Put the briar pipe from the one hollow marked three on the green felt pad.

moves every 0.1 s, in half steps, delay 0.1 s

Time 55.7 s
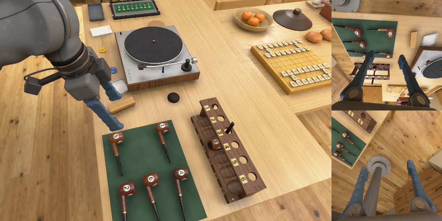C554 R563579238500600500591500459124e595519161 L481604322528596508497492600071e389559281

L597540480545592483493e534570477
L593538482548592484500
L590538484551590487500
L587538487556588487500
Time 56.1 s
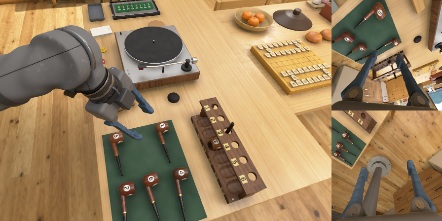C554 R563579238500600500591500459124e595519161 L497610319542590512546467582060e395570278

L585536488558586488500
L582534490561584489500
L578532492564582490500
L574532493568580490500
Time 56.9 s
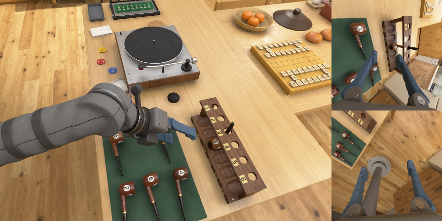C554 R563579238500600500591500459124e595519161 L524622316567572519574437476060e403583271

L557526504582566494500
L555526505584562495500
L552524506585558497500
L545522507581552497500
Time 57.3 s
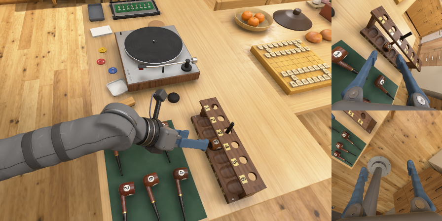C554 R563579238500600500591500459124e595519161 L534626316577559522553459426060e406584270

L537516509572544497500e513478518
L528512507556532498500e509470524
L517508507541522498500e507470523
L509506505526512499500e505480515
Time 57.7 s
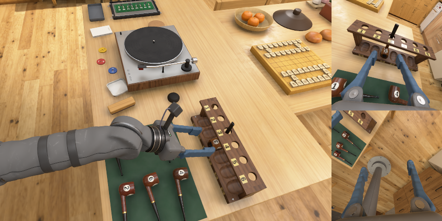C554 R563579238500600500591500459124e595519161 L540629317584549524532492406060e409581273

L504504503513506500500e502490508
Le502496504
hold
hold
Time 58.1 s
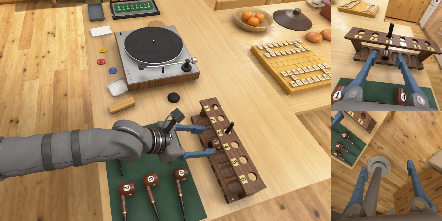C554 R563579238500600500591500459124e595519161 L541629317585547525528500404060e409579274

L506504504
L516510506
L533522509
L546530513500500500491
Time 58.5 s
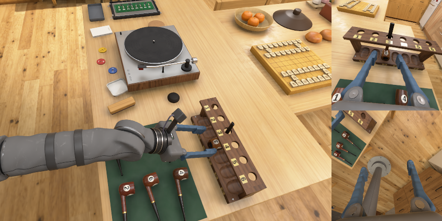C554 R563579238500600500591500459124e595519161 L543631318585547525528500404060e412579274

L552536515
L550536516500500500490
L540530514
L528522513
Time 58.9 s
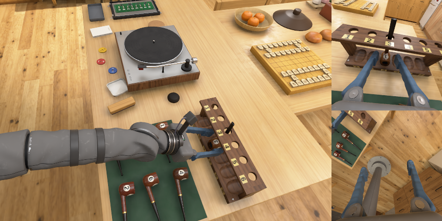C554 R563579238500600500591500459124e595519161 L552637320585547524528500404050e424573277

hold
L505506506
hold
L501500502500500500460
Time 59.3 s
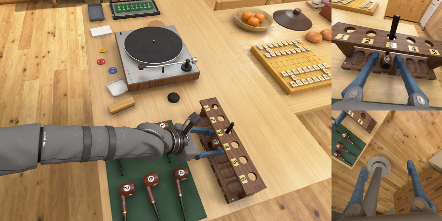C554 R563579238500600500591500459124e595519161 L553638321585547524528500404050e429570278

L500500500500500500460
L500500500500500500460
hold
L500502500500500500461
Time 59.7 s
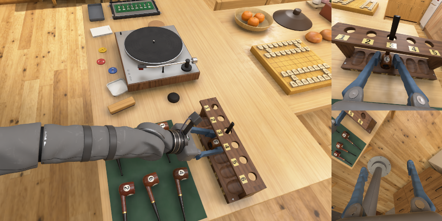C554 R563579238500600500591500459124e595519161 L553638321585547524528500404034e429570278

hold
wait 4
L499494498501500502500
L497486499499500503500e491496504
L495482498497500508500e489486510
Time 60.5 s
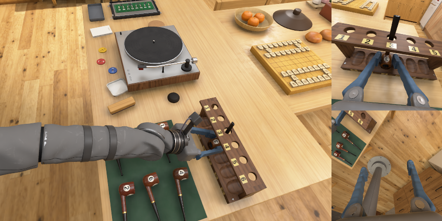C554 R563579238500600500591500459124e595519161 L553638321585547524528500404034e428571278

L493480499496500511500e491476513
L489486496493500519500e496474515
L487494495491500524500e503466516
L485498496492500530500e513456518
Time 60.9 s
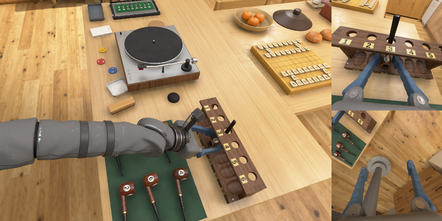C554 R563579238500600500591500459124e595519161 L552635321581554523528500404034e427567280

L484498494489500534500e522450518
L483498493489500536500
L481500493489500538500
L479500492489500538500
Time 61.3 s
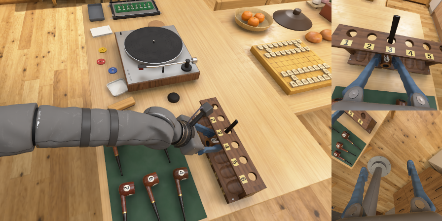C554 R563579238500600500591500459124e595519161 L549635320569569520528500404034e431559283

L477500493489500538500
L476500491489500538500
L472502493489500538500
L469506490490500536500
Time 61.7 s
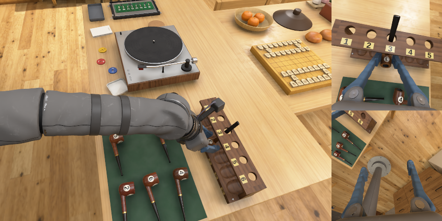C554 R563579238500600500591500459124e595519161 L545636319553583516528500404034e437553283

L464514489489500534500
L461518488491500528500
L459520488491500528500
L456516487490500529500
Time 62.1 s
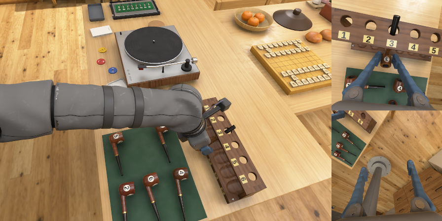C554 R563579238500600500591500459124e595519161 L539638317536592511528500404034e442551283

L455512488489498532500
L457504489485488529500
L463498491483478524500
L470492492480468518500
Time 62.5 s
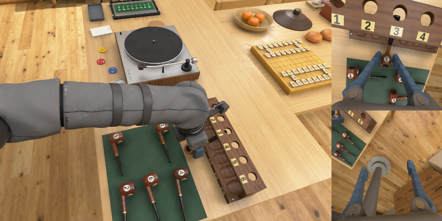C554 R563579238500600500591500459124e595519161 L532640316520598505532498405034e446550281

L473490495479462517500
L477488493478460515500
L477486493480458514500e525488492
L477482493480458514500e520486495
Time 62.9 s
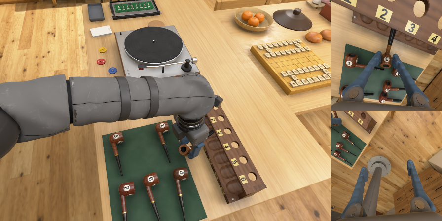C554 R563579238500600500591500459124e595519161 L528638314511599496552491415034e450548280

L475478494479458512500e514486498
L473474495481458511500
L467472496480458509500
L461472492482456509500
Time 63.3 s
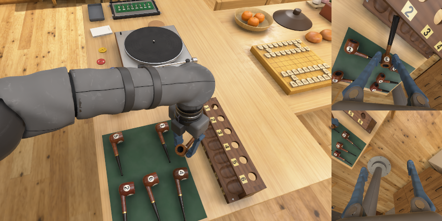C554 R563579238500600500591500459124e595519161 L523634314506599487572487432034e450546280

L456472492482456509500
L453474489480456509500
L450478488481458511500
L447484486481458511500
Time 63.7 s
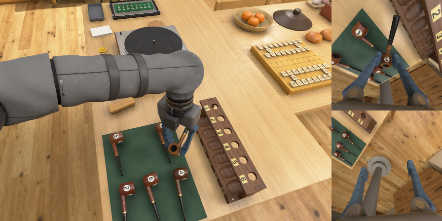C554 R563579238500600500591500459124e595519161 L516630312506597478587485454034e443544284

L446490484481458511500
L444498485479458512500e456492514
L447504486479458512500
L449510486477458513500
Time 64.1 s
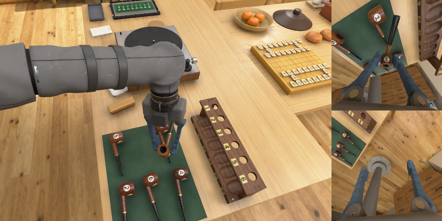C554 R563579238500600500591500459124e595519161 L507628310506595469597487479034e435542287

L452516487477458513500
L456520487477458513500
L462524489479458512500e471530499
L470526492480460509500e472538498
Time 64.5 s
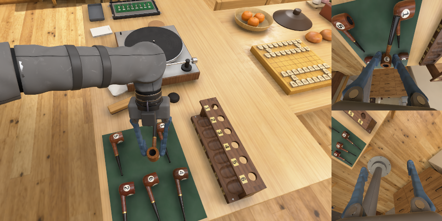C554 R563579238500600500591500459124e595519161 L499631308508591459600493504034e430545287

L473526495482464509500e476536496
L481520498486470507500e483528497
L488514497491480504500e488520497
hold
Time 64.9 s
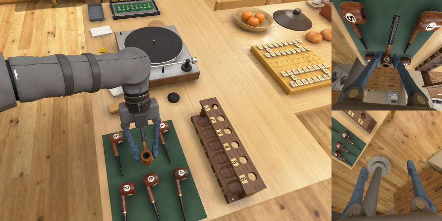C554 R563579238500600500591500459124e595519161 L495635307513587453597499525034e427550287

L497504499498496501500
hold
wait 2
L500506500
L502514499
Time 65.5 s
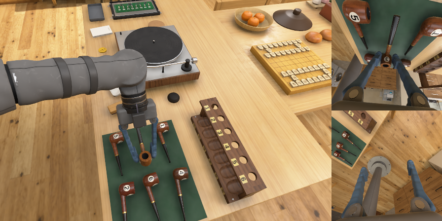C554 R563579238500600500591500459124e595519161 L494636307514587452596500528034e426551286

L502526499497500499500
L502534499e518534487
L501534497497500499500
L499526498
